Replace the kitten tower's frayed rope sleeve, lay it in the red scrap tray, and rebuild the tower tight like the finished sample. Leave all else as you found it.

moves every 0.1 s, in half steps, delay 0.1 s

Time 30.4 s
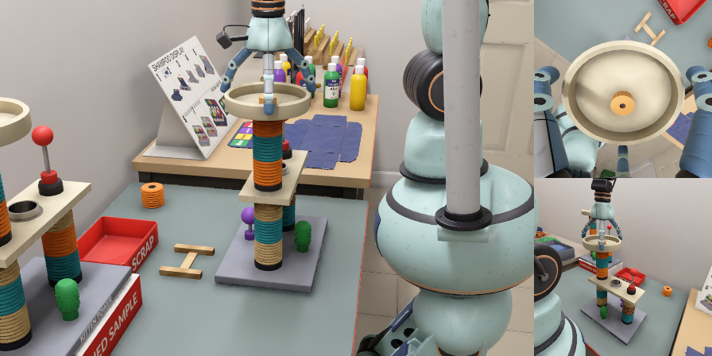C524 R501580525500600500509500600142t500405638i583547639m417548638e579481531

R500500500500608500500
R500500500500608500500
R500500500500608500500
R500500500500594500500
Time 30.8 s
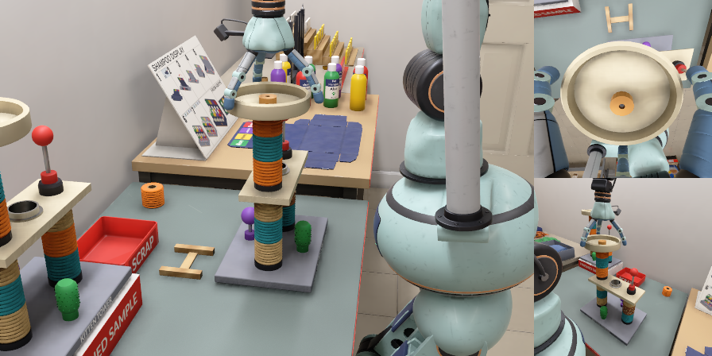C524 R501580525499600500579501562142t500405638i583547639m417548638e579481531

R500500500500552500500
hold
hold
R500500500500500500500t500508506i491495507m507496506
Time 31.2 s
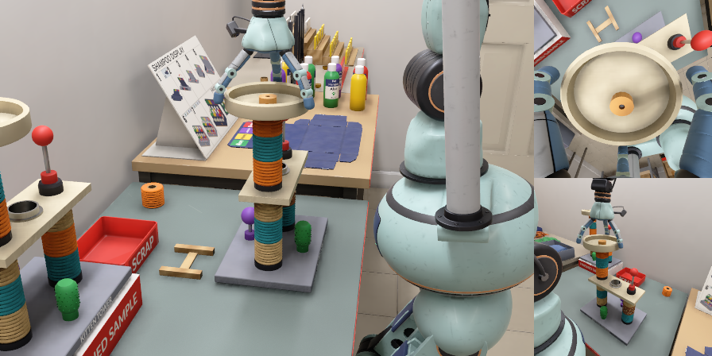C524 R501580525499600500594501533142t500405638i583547639m417548638e579481531

Rt500510507i489494508m509495507
Rt500511507i488493507m510494507
Rt500508504i487493504m511494505
Rt500500499i494497502m503498501
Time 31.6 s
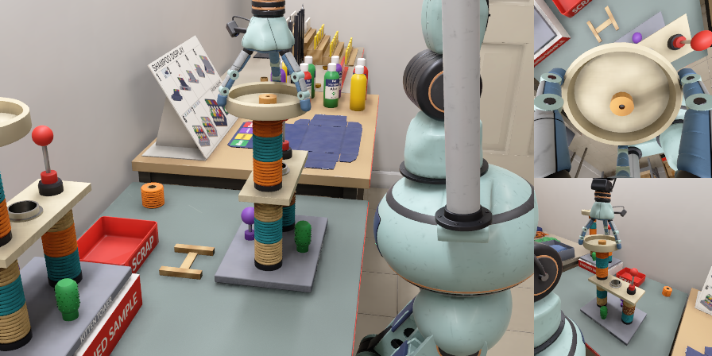C524 R501580525499600500595501533142t500412644i575543644m424544643e579481531

Rt500507502i487492506m511494505
Rt500514504i479488508m520489507
Rt500517506i474485508m524487508
R501500498500482500500
R500500500500440500500
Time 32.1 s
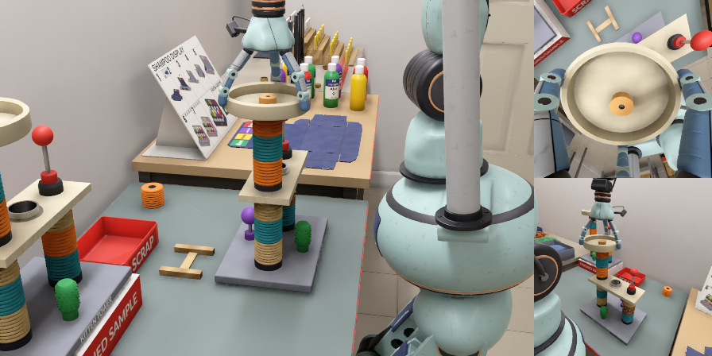C524 R501580525499600500595501533142t500413643i573542645m425542644e579481531

R500500500500406500500t500516505
R501500498500392500500
R501500498500390500500
R503500499500392500500
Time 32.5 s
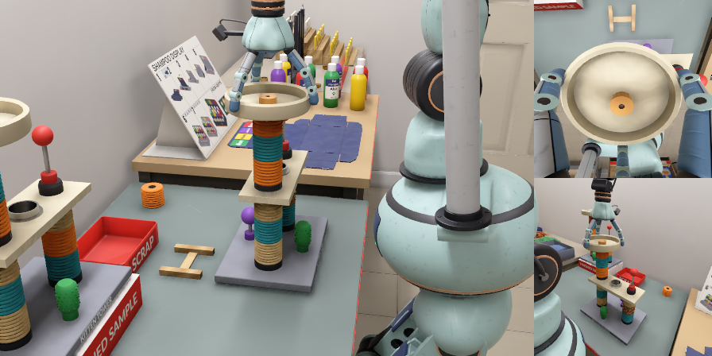C524 R501580525500600500559501581142t500413643i573541645m426542644e579481531

R503500499500388500500
R503500499500388500500
R503500499500388500500
R504500500500392500500
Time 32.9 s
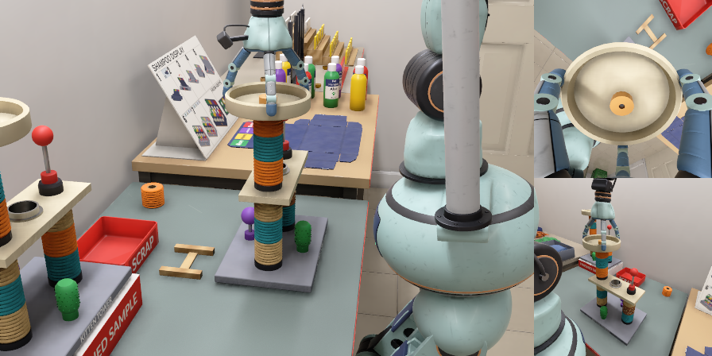C524 R501580525500600500481500598142t500413643i573542645m426542644e579481531

R504500500500392500500
R504500500500392500500
R504500502500390500500m521487507
R504500502499388502500
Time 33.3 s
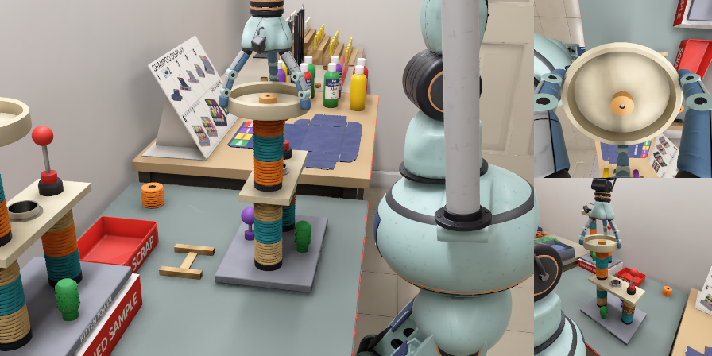C524 R501580525500600500416500554142t500414643i573542645m426543644e579481531

R504500502499392502500
R505500502500390500500
R504500502500390500500
R503500503500392500500
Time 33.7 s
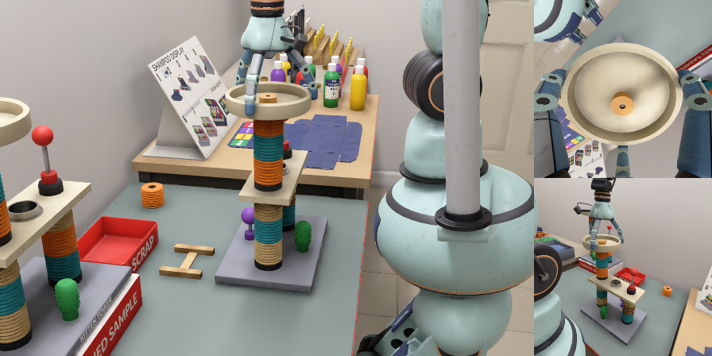C524 R501580525500600500403500474142t500414643i573542645m426543644e579481531

R503500503500392500500
R503500503500388500500t500516505i476484507m522486507
R503500503500388500500
R503500503500392500500
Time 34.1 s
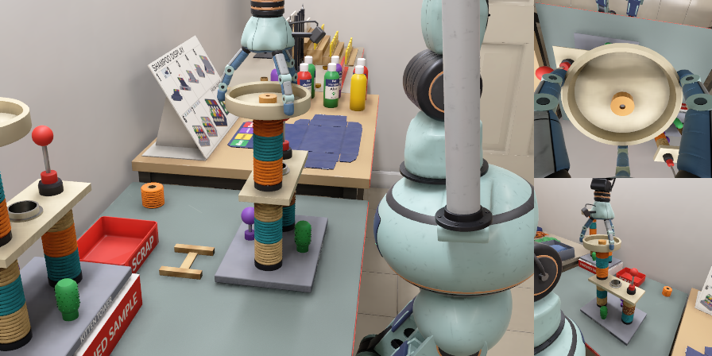C524 R501580525500600500453500412142t500414643i573543645m425543644e579481531

R501500503498390499500
R501500503498390499500
R501500503500390500500
R501500503500390500500
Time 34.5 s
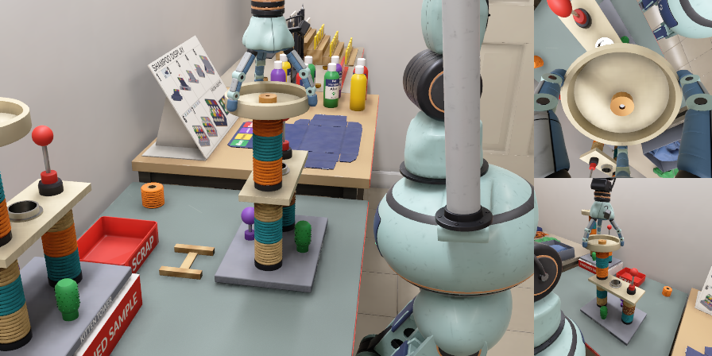C524 R501580525500600500532500405142t500414643i572542645m425542643e579481531

R501500503500390500500t500510504i487491506m513493506
R499500502500392500500t500502501i498499501m502499501
R499500502498406499500t500498499i502501500m499501499
R499500502498448499500t500497498i503501499m497502498
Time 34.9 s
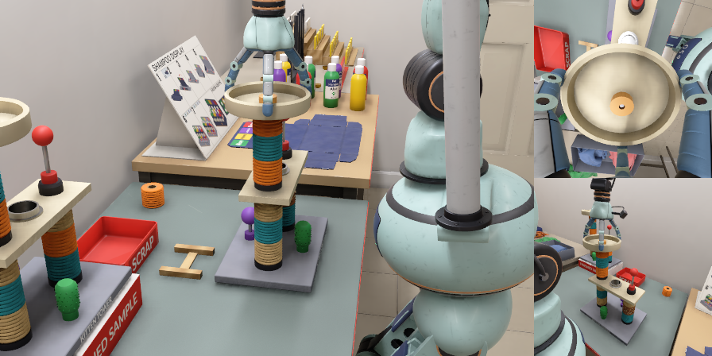C524 R501580525499600500591501459142t500413643i573543645m424542643e580481531

Rt500493495i508504494m494504494
Rt500491494i511506492m491507492
Rt500494497i508505494m493505494
Rt500498499i503502497m498502499
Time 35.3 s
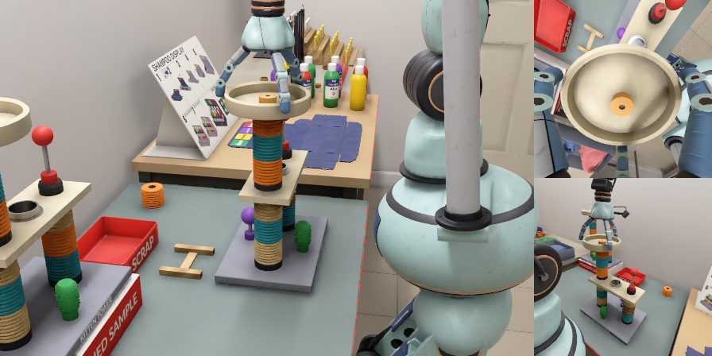C524 R501580525500600500598500481142t500406639i580546640m418546638e579481531

R500500500500518500500t500501501m502499502
R500500500500558500500i499499501
R500500500500594500500
R500500500500608500500
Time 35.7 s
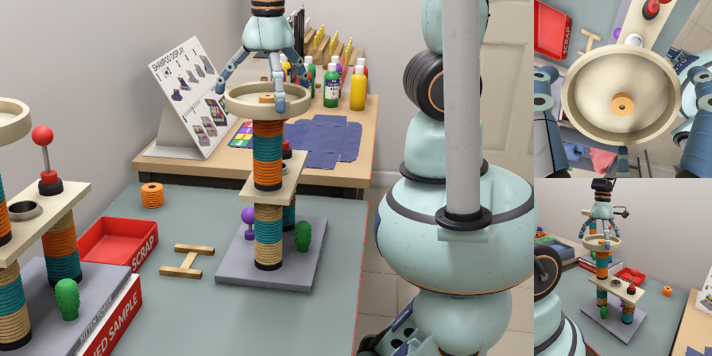C524 R501580525500600500593500463142t500404638i583548638m417548637e579481531

R500500500500610500500
R500500500500610500500
R500500500501610498500
R500500500501610498500
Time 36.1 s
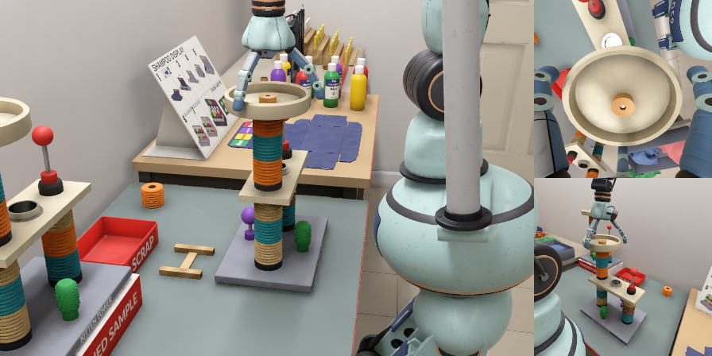C524 R501580525499600500536500407142t500405638i583548638m417548638e580481531

R500500500500612500500
R501500498500610500500
R500500500500608500500
R500500500500608500500
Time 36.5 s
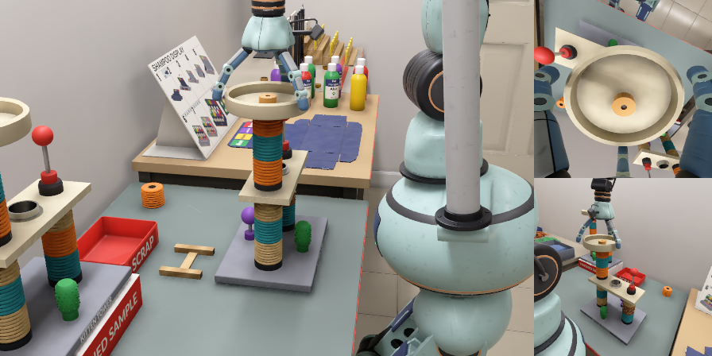C524 R501580525500600500456500410142t500405638i583548638m417548638e579481531

R500500500500612500500
R500500500500610500500
R500500500500610500500
R500500500498610499500
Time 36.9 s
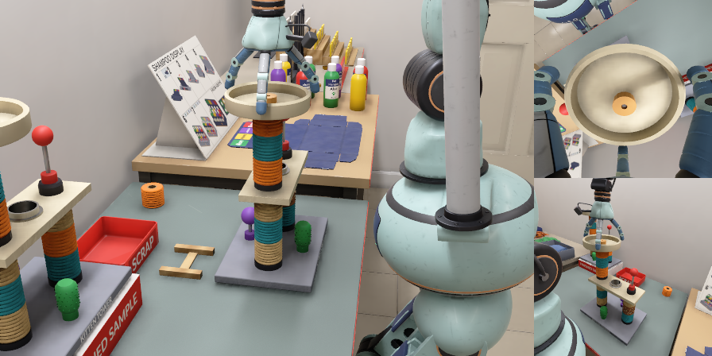C524 R501580525500600500404500471142t500405638i583548638m417548638e579481531

R500500500500608500500
R500500500500608500500
R500500500500610500500
R500500500500610500500
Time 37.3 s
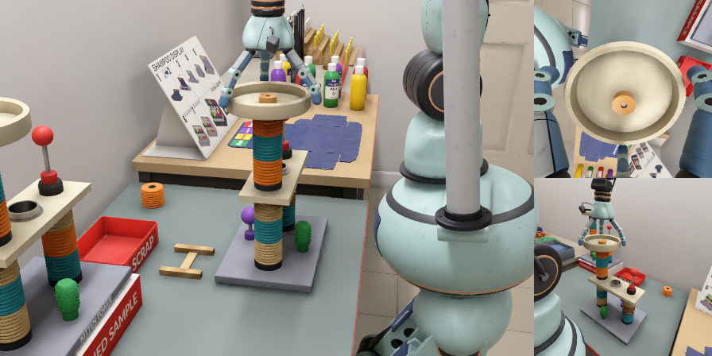C524 R501580525500600500414500551142t500405638i583548638m417548638e579481531

R500500500500610500500
R500500500500608500500
R500500500500610500500
R500500500500610500500
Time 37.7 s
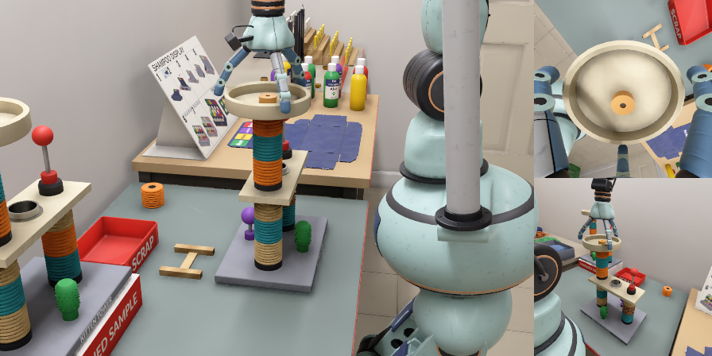C524 R501580525500600500479500598142t500405638i583548638m417548638e579481531

R500500500500610500500
R500500500500608500500
R500500500500608500500
R500500500500610500500
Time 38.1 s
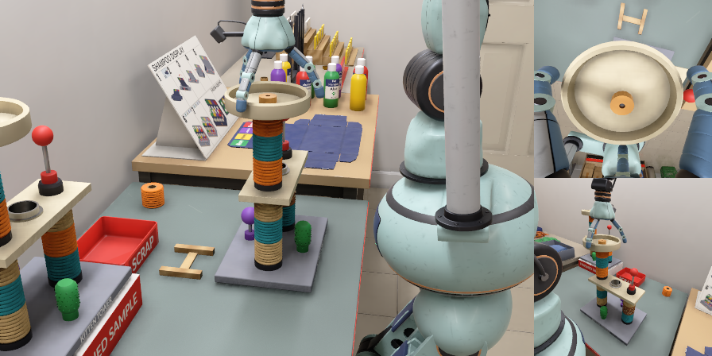C524 R501580525500600500557501582142t500405638i583548638m417548638e579481531

R500500500500592500500
R500500500500550500500
hold
hold
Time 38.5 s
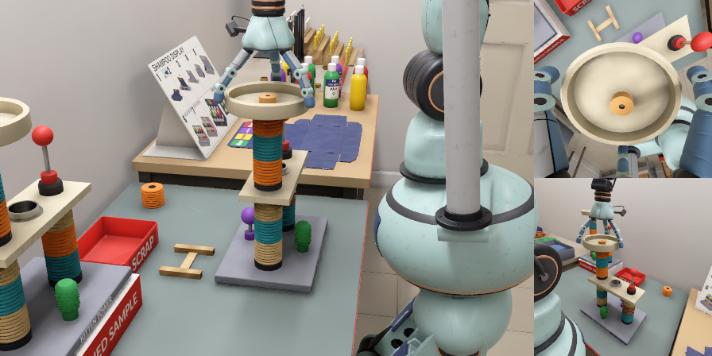C524 R501580525499600499595501533142t500405638i583548638m417548638e580481531

Rt500509506i490494507m507496506
Rt500511507i487493508m509495507
Rt500511507i488493507m510495507
Rt500501501i489494504m511494505
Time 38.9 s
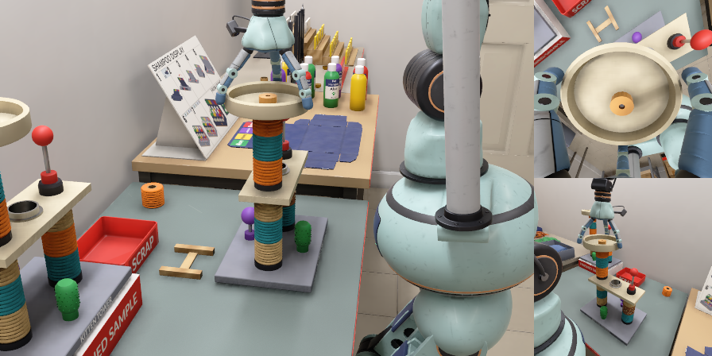C524 R501580525499600500595501532142t500411642i577544643m421545642e580481531

Rt500502501i494496503m507496503
Rt500524506i467481507m534480508
Rt500547507i440466501m559466502
Rt500557505i427459493m572459495
R500502500501484498500i429459492m571458494
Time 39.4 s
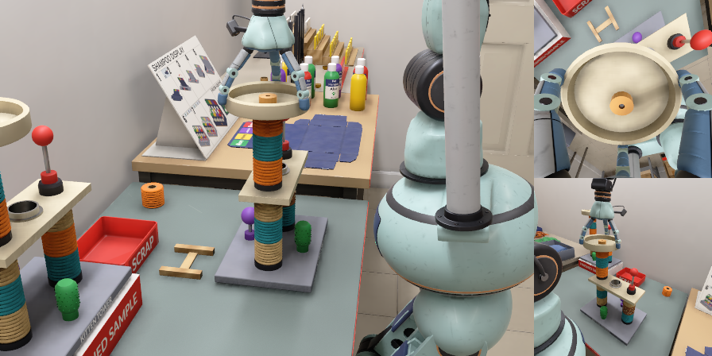C524 R501580525499600499595501532142t500413643i571541645m427542644e580481531

R502500501501444498500t500555504m570458494
R503500499500410500500m570457494
R503502499500396500500
R502502501503394499500
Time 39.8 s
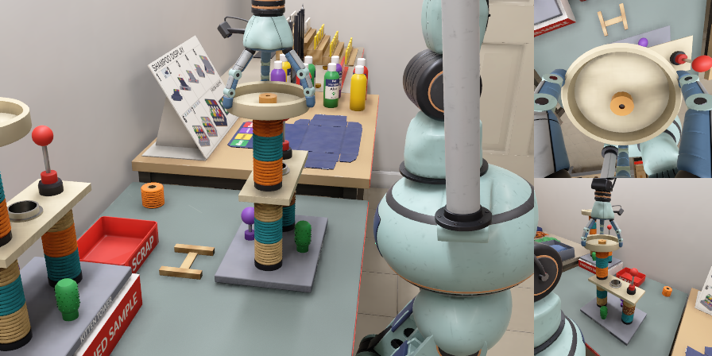C524 R501580525499600499577501564142t500414643i570541645m428542644e580481531

R502500501503396499500
R503502499501394498500i430458492m569457494
R503502499502396501500
R503500499502392501500
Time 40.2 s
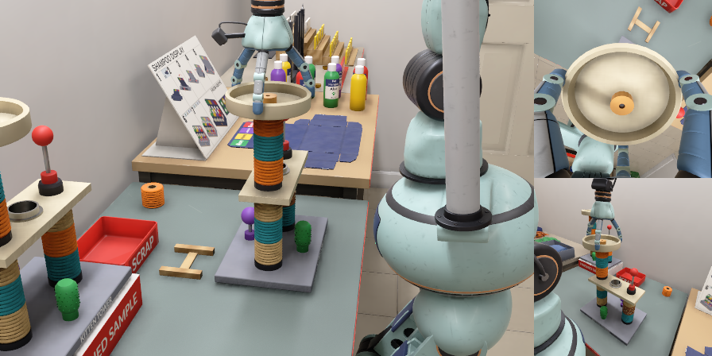C524 R501580525500600499510501600142t500414643i571541645m428542644e579481531

R503500499502394501500
R504502502502396501500m568456494
R504500502502396501500
R504500500501396503500
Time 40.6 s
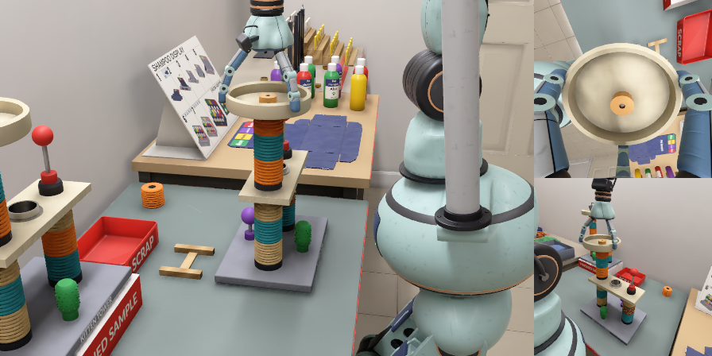C524 R501579525500600499436501576142t500414643i571541645m428543644e579481531

R504500502501396503500
R504500502501396503500i431457492m567455494
R504500502499396502500
R504502502499394502500
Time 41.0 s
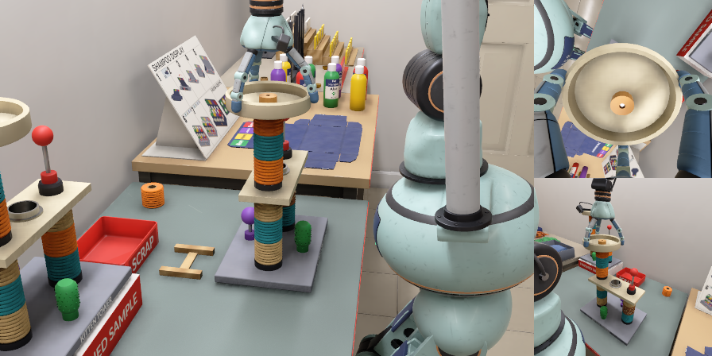C524 R501579525500600500400500510142t500414643i570541645m428542644e579481531

R502502501502396501500
R500502500502396501500
R500502500500394500500
R499500502500394500500
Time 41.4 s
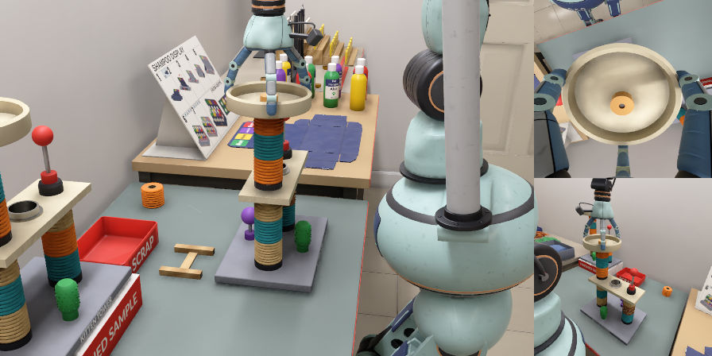C524 R501579525500600500423500436142t500413643i570541645m427542644e580481531

R500500500500394500500t500557504i432456492m567455494
R500502500500394500500
R500500500500396500500
R500498500500414500500
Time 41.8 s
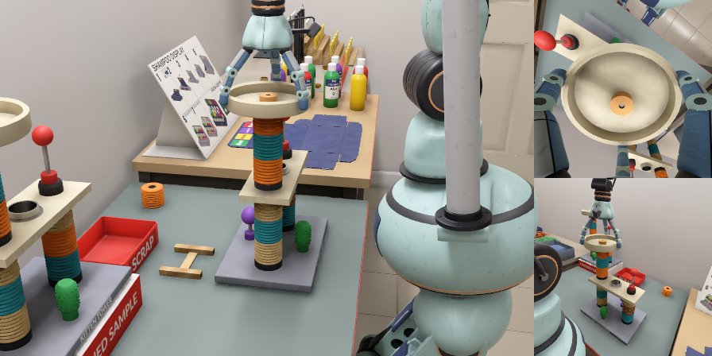C524 R501579525500600500491500400142t500413643i570540645m427542644e580481531

R500492500500452500500m566455495
R502484501500486500500
R502480501
R500482500
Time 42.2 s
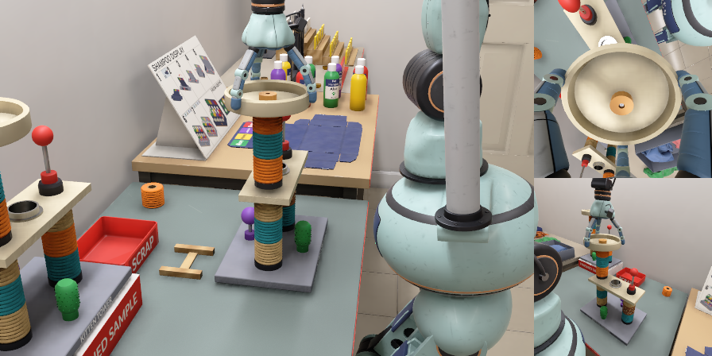C524 R501578525500600500531500405142t500413643i570540645m427541644e580481531

R498486499
hold
R500496500i433457493m565455495
hold
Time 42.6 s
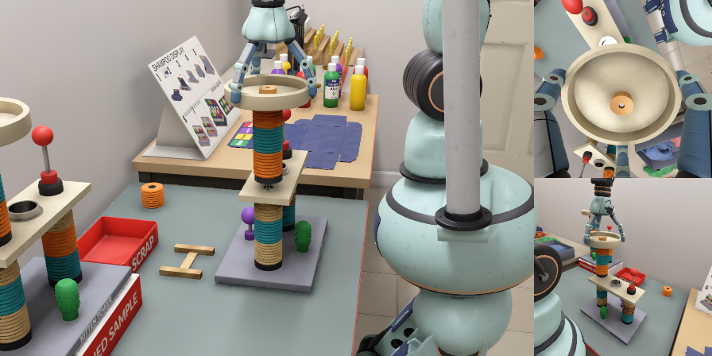C524 R501576525500600500531500405142t500413643i570540645m427541644e581481531

R500494491
R497486468
R494484440
R490494414
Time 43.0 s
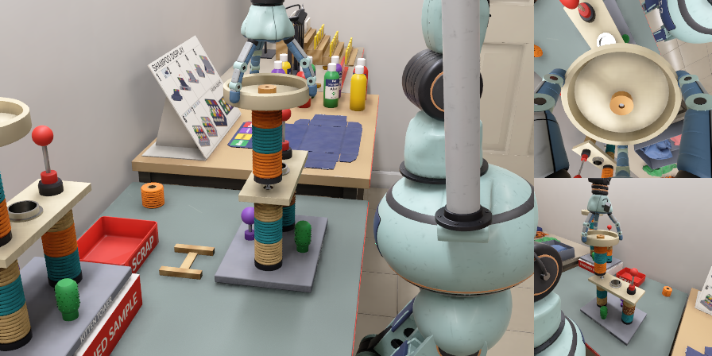C524 R501574521500600500531500405142t500413643i570540645m427541644e581481531

R489516403
R490546410t500558504i434456493
R492570422
R494584431
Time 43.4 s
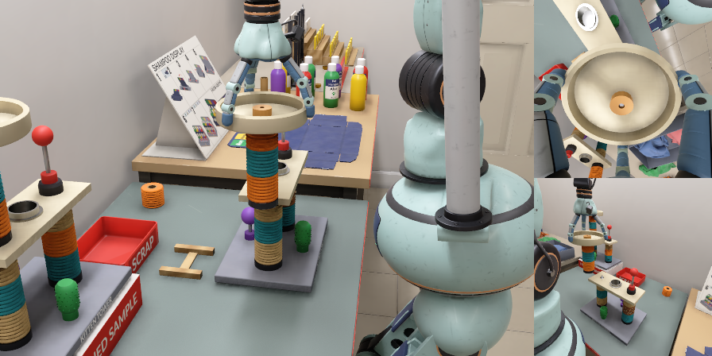C524 R498581501500600501531501405142t500413643i570540645m427541644e573481531

R494590440t500559504i435456493m564454495
R495592443
R495594443
R493594442
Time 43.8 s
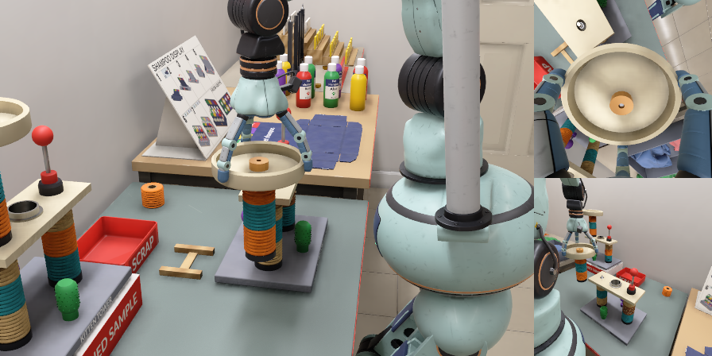C524 R497600488500600500531500405142t500413643i570540645m427541644e557484524

R494592445
R496588450
R497578459i436456494m563454496
R497558477
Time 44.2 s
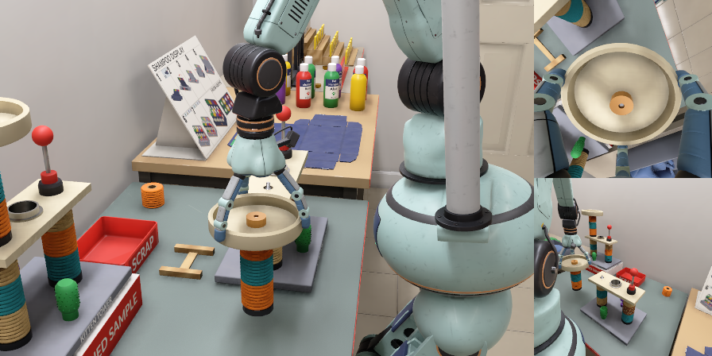C524 R496620476500600500531500405142t500413643i570540645m427541644e541490512

R500540491
R501528498
R500518500
R499506502
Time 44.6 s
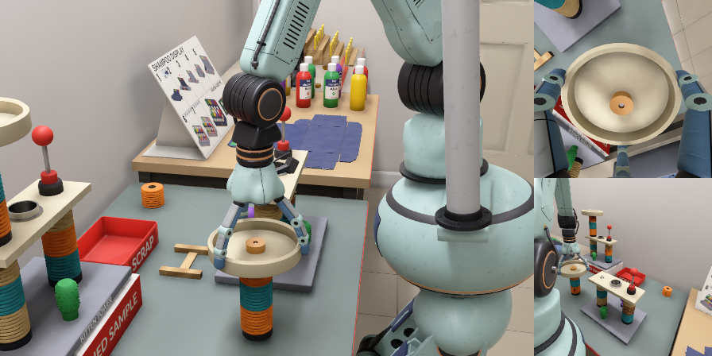C524 R496629474500600500531500405142t500413643i570540645m427541644e534495507

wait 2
R500498500
R500500500t500543508i454469503m546469505
Rt500512504i487491504m513490505
Rt500499500i501500501m499500501
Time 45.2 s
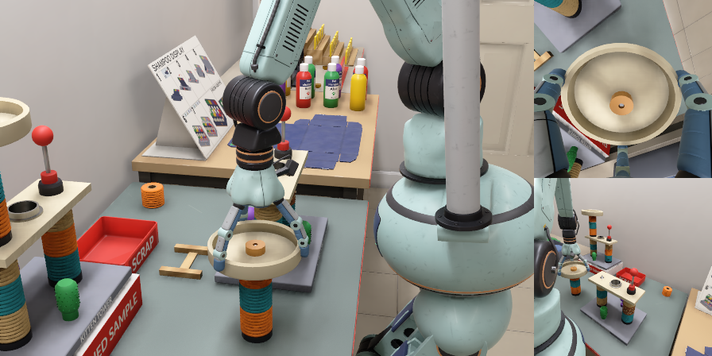C524 R496630474500600500531500405142t500413643i571540645m427541644e533496506

Rt500497499i503501500m497501500
Rt500495499i503502499m497502499
Rt500488492i512508491m489506492
Ri515509487m488508489
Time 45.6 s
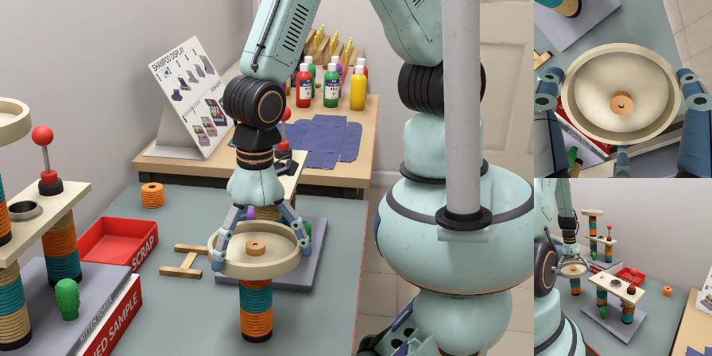C524 R496630474500600500531500405142t500407641i575543644m422544643e533496506

Rt500495495i511507491m491506492
Rt500501500i504502497m498502498
Ri499499501m502499501
hold
hold
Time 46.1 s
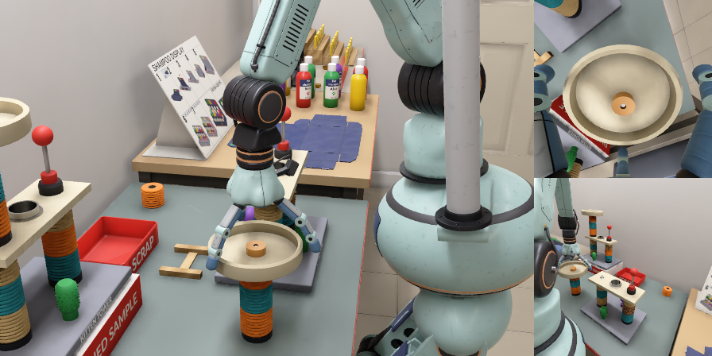C524 R496630474500600500531500405142t500401636i586549635m414550635e533496506

R500496500
R500474504500506500500
R500450511500518500500t500507505i495497504m504498504
R498438528500546500500t500513509i490494508m509495508
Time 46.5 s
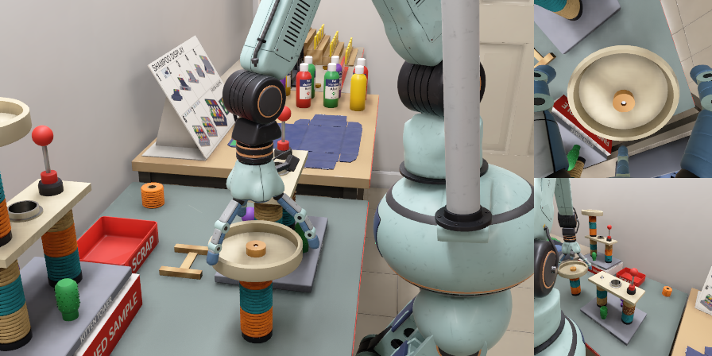C524 R496626475500600500527500404142t500402636i585549636m415549636e534495507

R495442544500574500500t500513508i490494508m510494508
R495452555500590500500t500512506i490495507m511493508
R496464557501596498500t500509503i490495505m512493505
R496472557501596498500i490494503m511494503
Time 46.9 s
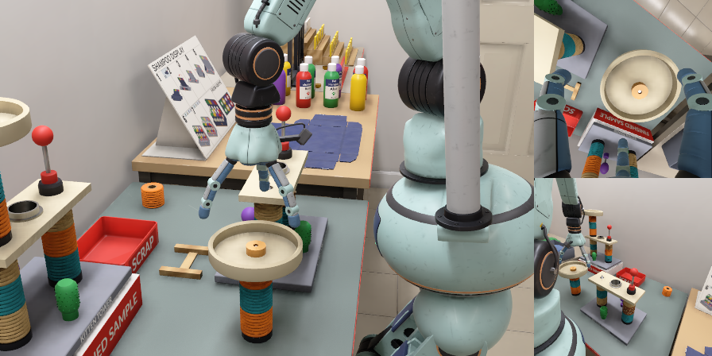C524 R495615485499600499473499404142t500417646i574543644m426543645e543489516

R494472557501596498500t500504501i491495502m510495501
R497472556500594500500t500503500i489494500m510494500
R499472556502596501500t500505500i490494500m510494500
R500472557503596499500t500510500i491495500m510494500
